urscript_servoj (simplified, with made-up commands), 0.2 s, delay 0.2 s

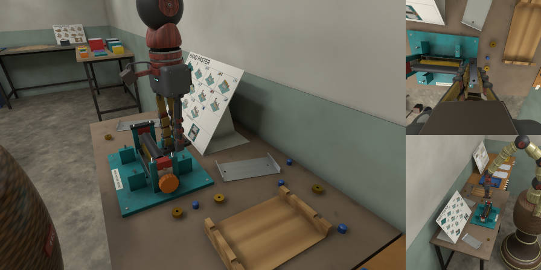R joints -9 6 39 105 -1 31 -4, 487 73 162, 1 -1 -100, 24 -97 1, 19. Torso joints 269. Base. Camera 388 -384 433, 30 82 -49, 93 -36 -3
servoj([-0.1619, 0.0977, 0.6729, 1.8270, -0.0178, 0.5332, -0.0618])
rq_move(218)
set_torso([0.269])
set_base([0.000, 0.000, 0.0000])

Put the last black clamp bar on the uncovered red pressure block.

servoj([-0.2189, 0.0573, 0.7002, 1.8911, 0.0040, 0.4884, 0.1149])
rq_move(237)
set_base([0.000, 0.000, -0.0001])
